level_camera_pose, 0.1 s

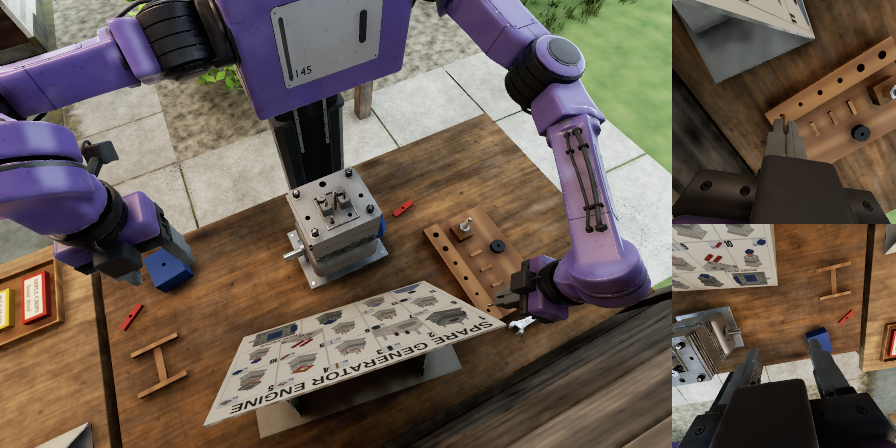R -259 414 158, 0 100 0, -91 0 -41, 60. L 297 630 156, -20 98 7, 28 -1 96, 5. Base. Camera 1539, -3 89 46, 100 4 0
R435603289500600500409500459060 L574657289480598507528499596005 B500500500

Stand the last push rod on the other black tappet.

R435603290 L565645293483598506494493600005
